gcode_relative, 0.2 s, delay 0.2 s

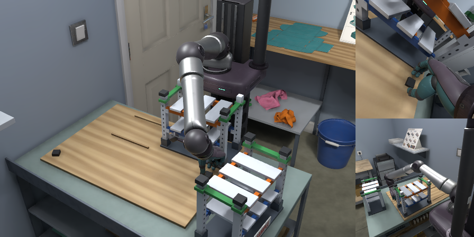R 537 249 41, 0 -1 -100, -100 -5 0, 39, tips 15 20 124, 24 74 125, 6 74 126, -10 40 66, -21 39 60. Base. Camera 1461 785 969, -68 -49 -55, -57 82 -2

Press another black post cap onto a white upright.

G91 G1 X0.2 Y0.1 Z-1.0 A0.0 B0.0 C0.0 S39.1
